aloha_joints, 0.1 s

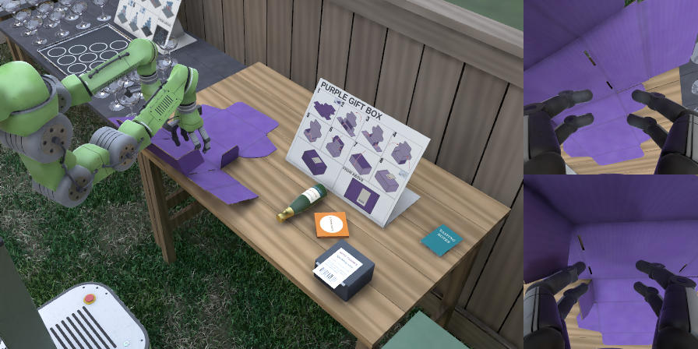R joints -16 8 62 34 47 -130 -30, 560 -59 891, 0 0 -100, -6 100 0, 70, tips 18 -43 146, 18 43 145, -18 43 146, -18 -43 145. L joints -6 1 70 32 47 -125 -63, 571 132 894, 4 -6 -100, 40 92 -4, 49, tips 18 35 134, 18 -31 131, -18 -31 131, -18 31 131. Torso joints 714. Base. Camera -180 -1188 2033, 49 53 -69, 73 -68 0
[-0.106, 0.023, 1.220, 0.560, 0.821, -2.183, -1.096, 0.39, 0.018, 0.035, 0.134, 0.018, -0.031, 0.131, -0.018, -0.031, 0.131, -0.018, 0.031, 0.131, -0.283, 0.132, 1.076, 0.600, 0.822, -2.278, -0.525, 0.56, 0.018, -0.043, 0.146, 0.018, 0.043, 0.145, -0.018, 0.043, 0.146, -0.018, -0.043, 0.145, 0.714, 0.000, 0.000, 0.000]

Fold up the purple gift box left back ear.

[-0.044, 0.003, 1.189, 0.623, 0.869, -2.198, -1.393, 0.37, 0.018, 0.031, 0.131, 0.018, -0.031, 0.130, -0.018, -0.031, 0.130, -0.018, 0.031, 0.131, -0.290, 0.137, 1.018, 0.615, 0.782, -2.213, -0.560, 0.56, 0.018, -0.042, 0.145, 0.018, 0.043, 0.145, -0.018, 0.043, 0.146, -0.018, -0.043, 0.145, 0.714, 0.000, 0.000, 0.000]
